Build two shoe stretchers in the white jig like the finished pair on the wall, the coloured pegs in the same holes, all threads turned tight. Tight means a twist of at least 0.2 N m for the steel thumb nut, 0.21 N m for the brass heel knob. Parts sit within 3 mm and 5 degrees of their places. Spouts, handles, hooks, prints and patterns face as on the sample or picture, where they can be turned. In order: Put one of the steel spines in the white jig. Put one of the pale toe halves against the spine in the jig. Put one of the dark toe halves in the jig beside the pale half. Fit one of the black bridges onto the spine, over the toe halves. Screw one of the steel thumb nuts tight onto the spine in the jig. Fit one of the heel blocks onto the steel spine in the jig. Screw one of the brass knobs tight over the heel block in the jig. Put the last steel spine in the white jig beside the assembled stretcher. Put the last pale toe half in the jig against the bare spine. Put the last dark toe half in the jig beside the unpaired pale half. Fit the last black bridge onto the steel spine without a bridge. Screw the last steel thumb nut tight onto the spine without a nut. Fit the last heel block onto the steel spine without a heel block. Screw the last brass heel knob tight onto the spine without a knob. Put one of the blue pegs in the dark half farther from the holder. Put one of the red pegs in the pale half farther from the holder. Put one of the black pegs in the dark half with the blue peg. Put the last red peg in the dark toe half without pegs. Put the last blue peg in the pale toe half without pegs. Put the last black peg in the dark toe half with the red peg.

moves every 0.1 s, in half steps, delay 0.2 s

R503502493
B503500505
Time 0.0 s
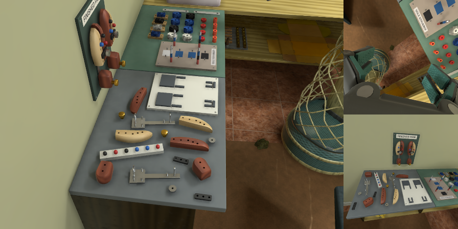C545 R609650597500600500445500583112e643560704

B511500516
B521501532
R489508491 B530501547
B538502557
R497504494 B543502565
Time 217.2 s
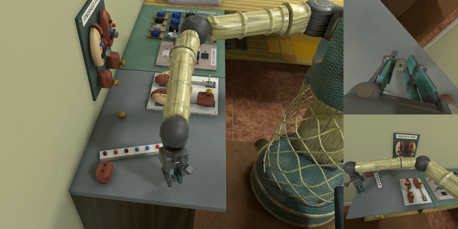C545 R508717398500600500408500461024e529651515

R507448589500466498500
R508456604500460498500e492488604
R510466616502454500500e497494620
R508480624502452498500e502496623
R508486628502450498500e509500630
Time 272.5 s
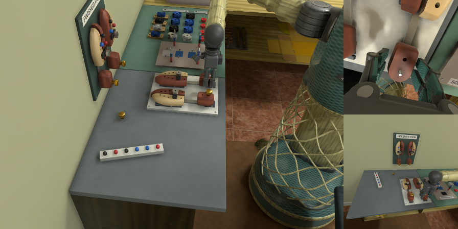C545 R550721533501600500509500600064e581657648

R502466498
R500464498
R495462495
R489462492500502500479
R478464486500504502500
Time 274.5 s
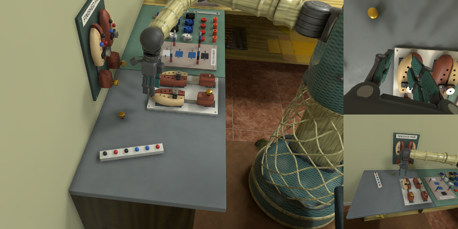C545 R482707496496600501535500594043e540648605

R423528458499508506500
R434528465499508506500
R449526472499506504500e483508454
R461524478499504504500e488514467
R474516487499504504500
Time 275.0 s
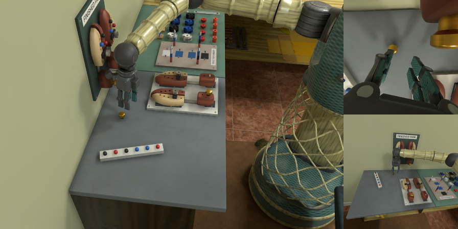C545 R459715483494600502543501590043e530648582

R485506493
hold
hold
hold
hold
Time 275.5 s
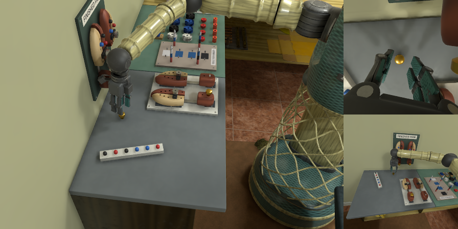C545 R454717480492600501545502589043e528649578

hold
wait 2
R504504499
R505512497
R505520497
R503528496
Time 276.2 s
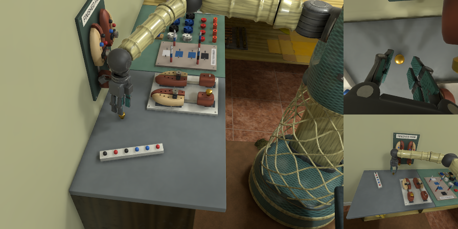C545 R455718480492600501545502589043e528649578

R502530498
R502528498
R502522500
R504514501
R504506501
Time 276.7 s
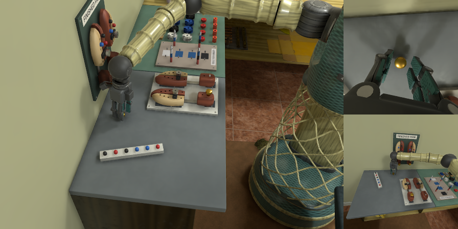C545 R455725480492600501545502589043e528650577

hold
R504500501500500502460
R502500500500500500460
R502500500500500500461
hold
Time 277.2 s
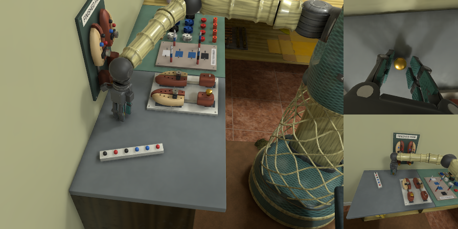C545 R455727480492600501545502589025e528650577

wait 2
R502496500
R502494500
R504492499
R504490499
R502490500
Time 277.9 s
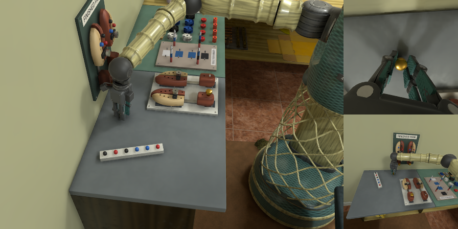C545 R455726480492600501545502589025e528650577

R502490500
R502490498
R503492494
R504492491
R503494486
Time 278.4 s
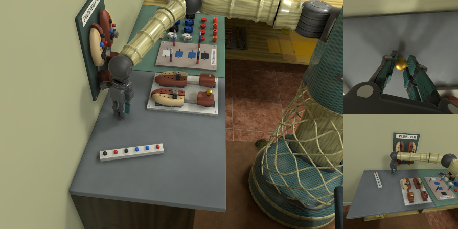C545 R455724480492600501545503589025e528650577

R503496484
R505498483
R505498483
R503500484
R503502486
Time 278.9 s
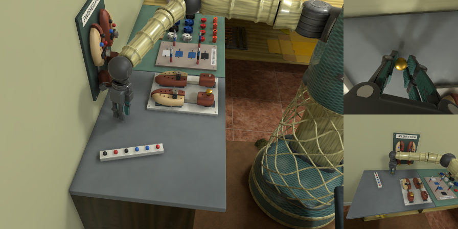C545 R455723475492600501545502589025e527649574

R503504486e498510491
R502506490
R503506496
R502506500
R504506501
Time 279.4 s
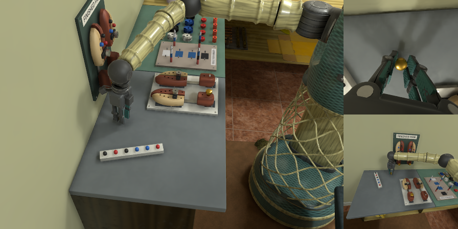C545 R455724472492600501545502589025e526650571

R504506501
R504506501
R502504500
R502502500
hold
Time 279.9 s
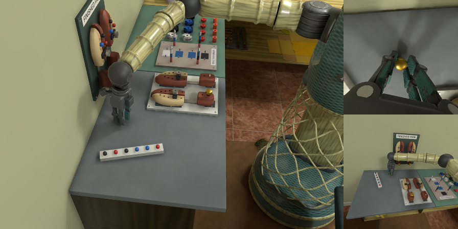C545 R455726472492600501545502589025e526651571

hold
hold
R502500498500500500510
R504500499500500500509
R504500501
hold
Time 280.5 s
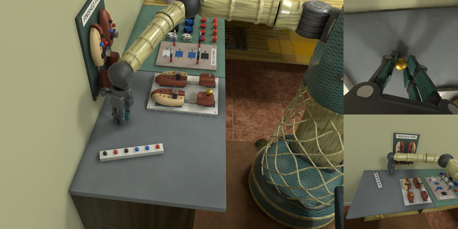C545 R455727472492600501545502589026e526651571

hold
hold
R502500500499500496512
R502500500498500491500
R502500500498500489500
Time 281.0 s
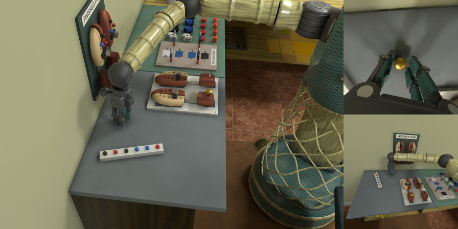C545 R455727472493600501545502589039e526651571

R502500500498500491500
R502500500499500494500
hold
R502498500
hold
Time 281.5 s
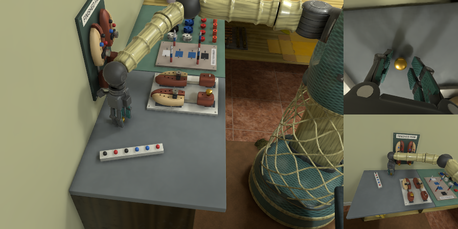C545 R455727472500600500545500589046e526651569

R502498500500500500460
R502500500500500500460
R502500500500500500460
hold
hold
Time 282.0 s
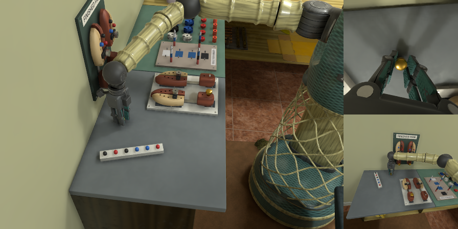C545 R455727472500600500545500589025e526651569

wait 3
R504494501
R504488501
R504476501500498502500
R508464502500494502500
R513452507500486500500e503494515
R520446510500478500500e506496524
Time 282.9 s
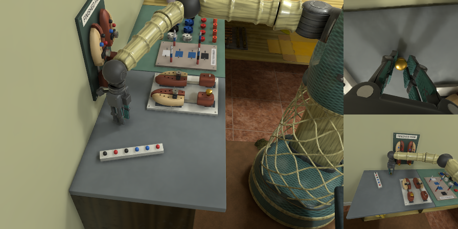C545 R455723473500600500544500590025e526649570

R526446513500468500500
R531444518500460500500
R538448524502450498500
R546450525500440498500
R553458531500432498500
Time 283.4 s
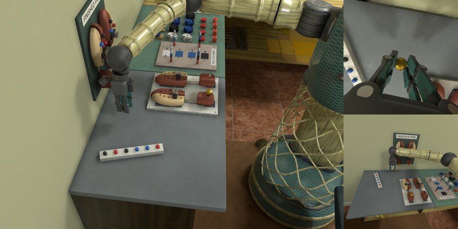C545 R460710476499600499521501598025e528647577

R559468534500424498500e521506557
R564480539500418498500
R564492539500418498500
R564496537500416498500
R564498537500414498500
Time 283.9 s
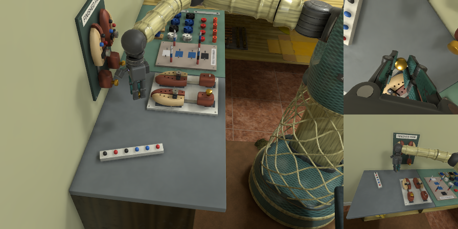C545 R476700486500600500450500586025e534646593

R566500537500414498500
R566500539500416500500
R564500539500416500500
R564500537500416498500
R564500537500416498500
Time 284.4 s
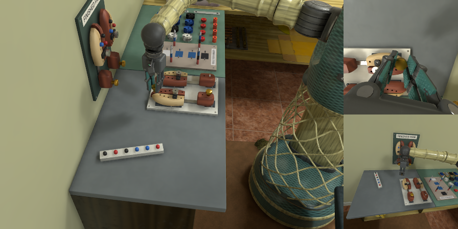C545 R493700496499600500403499525025e542647608

R564500539500416498500
R564502539500416498500
R564502539500416498500
R564500537500416498500
R564498537500416498500
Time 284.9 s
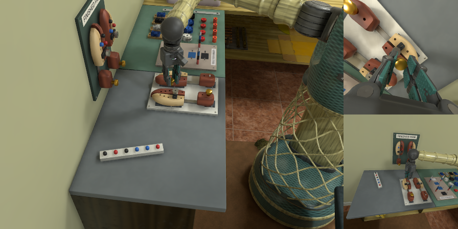C545 R509700507500600500415500448025e551651621

R564500537500416500500
R564500539500416500500e545510550
R562500539500416498500e546508548
R562500537500416498500e548512546
R562500537500416498500e550516547
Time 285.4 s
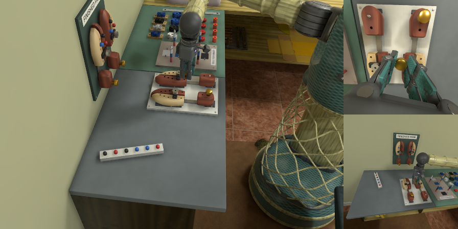C545 R526700517499600500478500402025e562654633

R560500536500418498500e550508545
R557502534500426498500e548510538
R551500528500432500500
R544500525500442500500
R537500521500452498500
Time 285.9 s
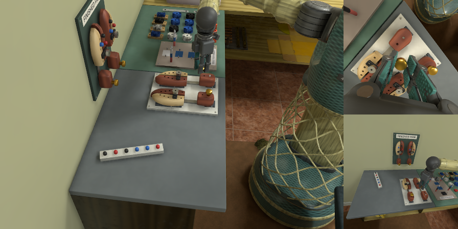C545 R542700527500600500550500414025e574657643

R529500516500460498500
R522502512500470500500
R515502507500480500500
R511500504500488500500
hold
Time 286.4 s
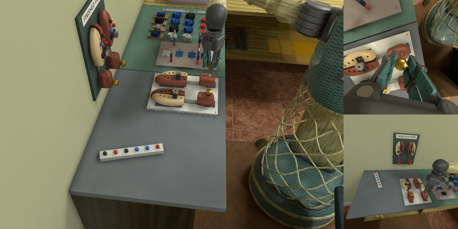C545 R550700532500600500579500439025e580659648

hold
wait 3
R500502498
hold
hold
hold
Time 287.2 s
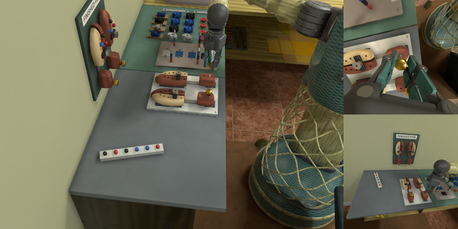C545 R551700533500600500581500442025e580659648

R503502496
R501504496
R501510496
R500514498
R502516498
R504518499
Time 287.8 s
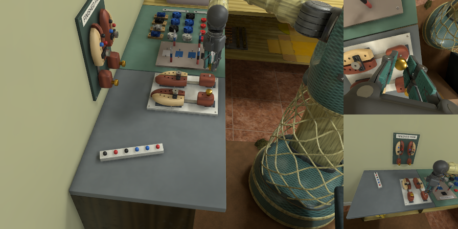C545 R550702532500600500581500442025e580659648

R502518498
R500518498
R502520500
R502520500
R502516498
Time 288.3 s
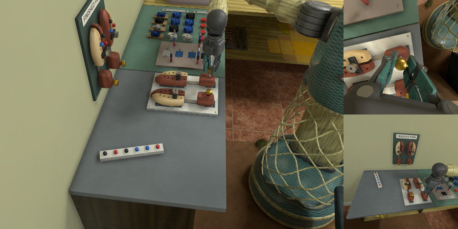C545 R551707532500600500581500442025e581659648

R502514498
R502510498
R502506498500504500500
R502506498500524500500
R502506498500552500500
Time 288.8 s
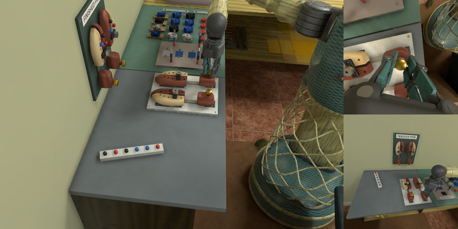C545 R551710532500600500581500441025e581658648

R502506498502578500500
R502506498502596500500
R502506498500602500500
R502506498500604500500
R502506498500604500500
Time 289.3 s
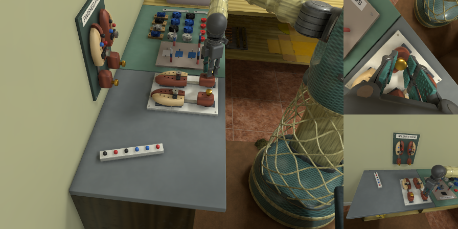C545 R551710532500600500521500402025e581659648

R503506496500604498500
R503506496500604498500
R503506496500604500500
R502506498500604500500
R502506498500604498500
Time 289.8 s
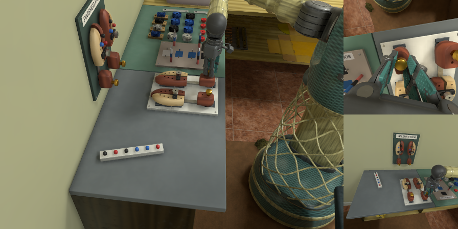C545 R551710532500600500431500427025e581659648

R503506496500604498500
R503506496500604498500e504492503
R503506496500604498500
R502506498500606498500
R500506498500606498500
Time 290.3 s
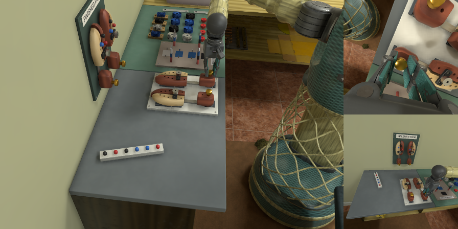C545 R551710532500600499401500515025e581659648

R500506498500604498500
R501506496500604500500
R501506496500604500500
R500506498500604498500
R500506498500604500500
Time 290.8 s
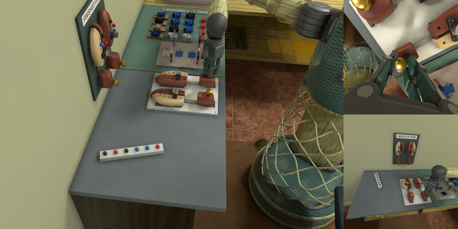C545 R551710532500600500457500590025e581659648

R500506498500606500500
R500506498500604500500
R500506498500604500500
R500506498500604500500
R500506498500604500500
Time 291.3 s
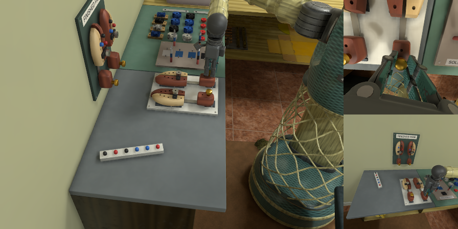C545 R551710532499600500542501591025e581659648

R500506498500604500500
R500506498500592500500
R500506498500570500500
R502506498500544500500
hold
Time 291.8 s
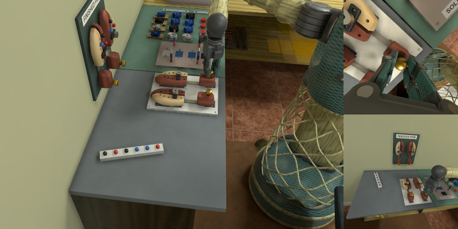C545 R551710532499600500598501519025e581660648

hold
R502506498500502498512
hold
hold
hold
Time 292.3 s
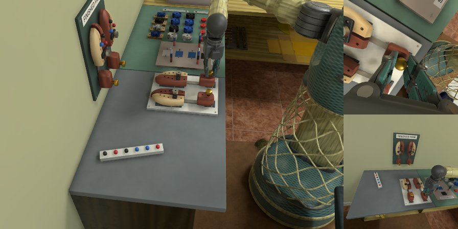C545 R551710532500600500600500510028e581660648

hold
R502500498500484500500
R500500498500458500500
R500500498500432500500
R502502500500412500500
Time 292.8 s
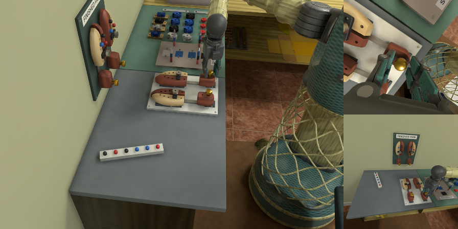C545 R551711532500600500597500524037e581660648

R502502500500402500500
R502500498500398500500
R502500498500398500500
R502500498500398500500
R500500498498400500500
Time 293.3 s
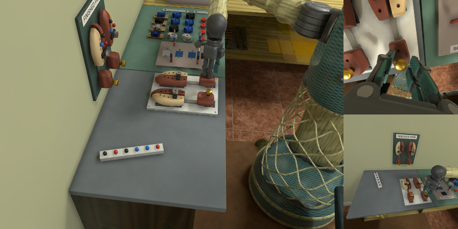C545 R551711532500600500549500587037e581660648

R500502498498400500500
R502502500500400500500e507494504
R502500500500400500500
R502500498500398500500
R502502498500398500500
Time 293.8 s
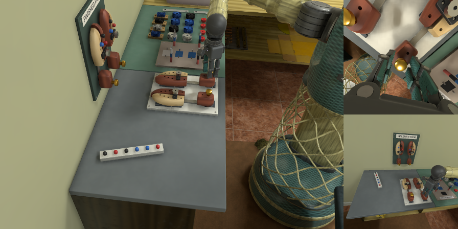C545 R551710532500600500450501587037e581659648

R502500498500400500500
R500500498500400500500
R500500498500400500500
R502500498498400500500
R502500498498398500500
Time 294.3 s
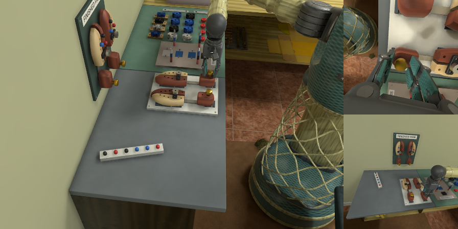C545 R551710532501600500402501518037e581659648

R502500500500400502500
R502502500500400502500
R502502498500398500500
R500500498500400500500
R500500498500400500500
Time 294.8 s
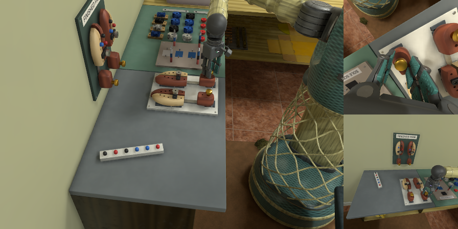C545 R551710532500600500428500431037e581659648

R502500498500400500500
R502500498500400500500
R502502500500400500500
R502502500500400500500
R502500498500398500500
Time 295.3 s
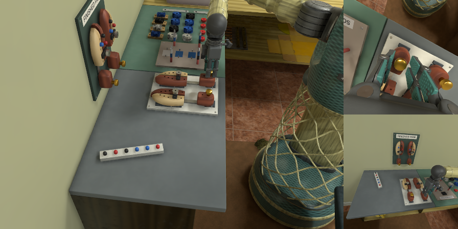C545 R551710532500600500515500401037e580659648

R500500498500402500500
R500500498500418500500
R502502498500442500463
R502502498500468500500
hold
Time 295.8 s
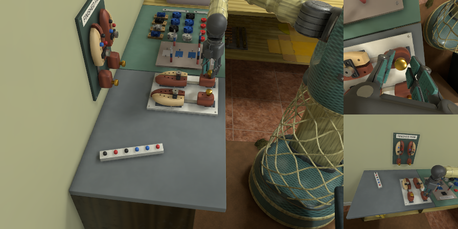C545 R551710532500600500586500449034e581659648

hold
R502500498500506500500
R502502498500528500500
R502504498500552500500
R502504498500576500500
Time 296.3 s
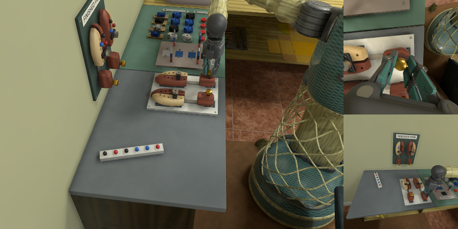C545 R551710532500600500587500450025e581659648

R502504498500594500500
R502504498500600500500
R502504498500602500500
R502504498500602500500e507494505
R502504498500602500500
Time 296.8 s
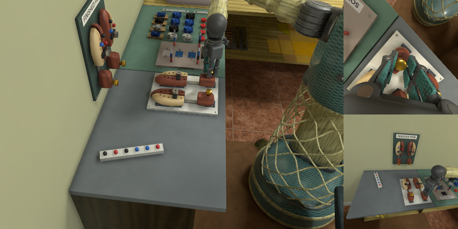C545 R551710532500600500516500401025e581659648

R502504498502602500500
R502504498502602500500
R502504498500604500500
R502504498500602500500
R502504498500602500500
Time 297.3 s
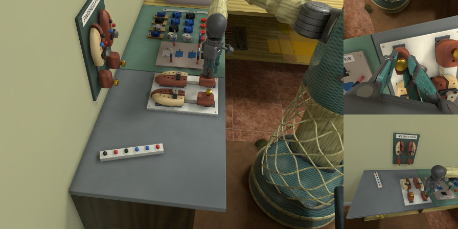C545 R551710532500600500429500430025e581659648

R502504498500602498500
R502504498500602498500
R502504498502602500500
R502504498502602500500
R502504498500602500500
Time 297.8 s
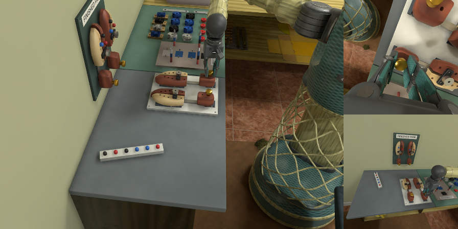C545 R551710532500600500402500517025e581659648

R502504498500602500500
R502504498500602500500
R500504498500602500500
R500504498500602500500
R502504498500602500500
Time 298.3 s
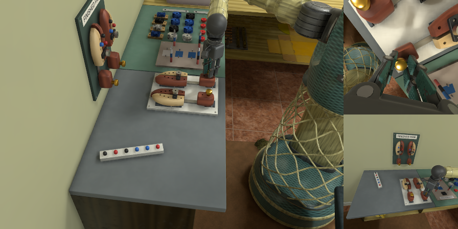C545 R551710532500600500457500590025e581659648

R502504498500602500500
R500504498500602500500
R500504498500602500500
R502504498500602500500
R502504498500602500500
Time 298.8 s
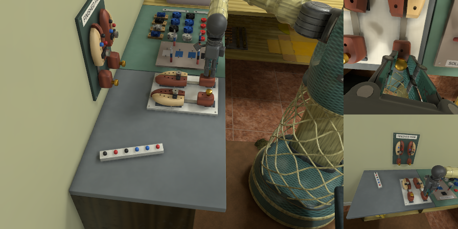C545 R551711532500600500549501587025e581660648

R502504498500602498500
R502504498500594498500
R502504498502574500500
R502504498502548500500
R502504498500522500500
